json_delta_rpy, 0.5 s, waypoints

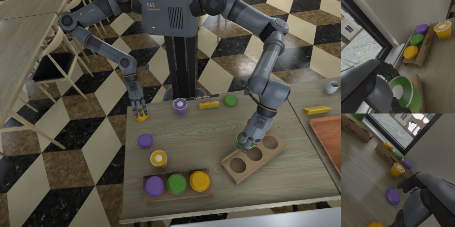R 486 -68 133, 13 2 -99, 87 47 12, 96, tips 16 -13 122, 29 105 124, 6 107 125, -18 107 121. L 594 436 176, 2 -1 -100, -95 30 -2, 68, tips 17 -6 124, 28 -90 125, 6 -91 125, -13 -42 57. Base. Camera 956 296 881, -50 -23 -83, -25 96 -11

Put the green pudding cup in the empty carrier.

{"right": {"position": {"x": -0.2, "y": -0.2, "z": 0.1}, "thumb": {"thumb_x": 0.1, "thumb_y": 0.0, "thumb_z": 0.1}, "index": {"index_x": 0.6, "index_y": 1.8, "index_z": -0.2}, "ring": {"ring_x": -0.4, "ring_y": -0.7, "ring_z": 0.1}}, "left": {"position": {"x": 1.1, "y": 63.3, "z": -34.0}, "rotation": {"roll": 0.5, "pitch": -0.2, "yaw": 9.7}, "grip": 0.56, "thumb": {"thumb_x": 0.6, "thumb_y": -12.9, "thumb_z": 0.0}, "index": {"index_x": 0.1, "index_y": 5.9, "index_z": 0.3}, "middle": {"middle_x": 0.0, "middle_y": 7.3, "middle_z": -0.4}, "ring": {"ring_x": 0.2, "ring_y": 0.8, "ring_z": 0.4}}}
